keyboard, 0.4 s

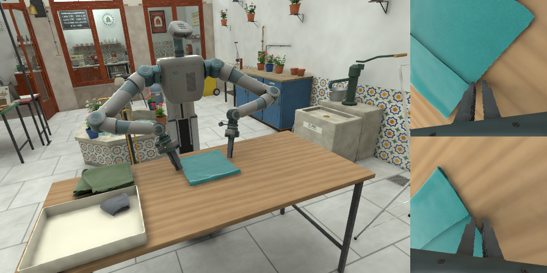R -203 701 1224, 35 93 -15, -84 38 38, 13. L 105 700 1334, -16 92 -35, 39 38 84, 13. Base. Camera 728, -3 39 92, 100 7 0

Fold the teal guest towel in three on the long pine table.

R> a5 r2 w3 L> d2 r2 w4
